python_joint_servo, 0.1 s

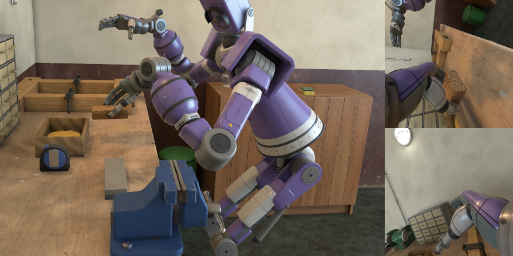R joints 54 57 18 123 -94 53 -125, 499 -241 312, 37 86 -35, 89 -22 41, 96, tips 15 -12 123, 21 106 124, 4 106 125, -13 107 122. L joints 64 41 -16 129 65 -79 -54, 511 135 92, 69 1 -72, -1 100 0, 57, tips 16 -11 124, 21 -82 125, 4 -82 125, -13 -77 121. Torso joints 357. Camera 484 1456 438, -16 -94 -29, -99 16 5
right.servo_j([0.948, 1.000, 0.315, 2.146, -1.642, 0.932, -2.176])
right.gripper.move(0.096)
right.move_thumb(0.015, -0.012, 0.123)
right.move_index(0.021, 0.106, 0.124)
right.move_middle(0.004, 0.106, 0.125)
right.move_ring(-0.013, 0.107, 0.122)
left.servo_j([1.121, 0.714, -0.271, 2.252, 1.135, -1.384, -0.945])
left.gripper.move(0.057)
left.move_thumb(0.016, -0.011, 0.124)
left.move_index(0.021, -0.082, 0.125)
left.move_middle(0.004, -0.082, 0.125)
left.move_ring(-0.013, -0.077, 0.121)
torso.move(0.357)

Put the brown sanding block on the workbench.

right.servo_j([0.948, 1.000, 0.314, 2.146, -1.643, 0.932, -2.175])
left.servo_j([0.994, 0.723, -0.280, 2.303, 1.071, -1.313, -0.956])
left.gripper.move(0.042)
left.move_thumb(0.016, -0.033, 0.121)
left.move_index(0.020, -0.069, 0.124)
left.move_middle(0.005, -0.073, 0.124)
left.move_ring(-0.012, -0.075, 0.122)
